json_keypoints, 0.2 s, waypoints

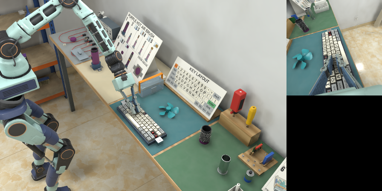R 462 -430 834, 0 -70 -72, -100 0 0, 14. Base. Camera -103 -1329 1838, 43 63 -65, 83 -56 0
{"arm": {"points": [462.5, -346.4, 920.3, 479.5, -430.1, 834.2, 445.4, -430.0, 834.2]}, "base": [0.0, 0.0, 0.000]}

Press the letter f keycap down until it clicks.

{"arm": {"points": [462.5, -346.4, 919.3, 484.6, -430.1, 833.2, 440.3, -430.0, 833.2]}, "base": [0.1, -0.2, 0.000]}
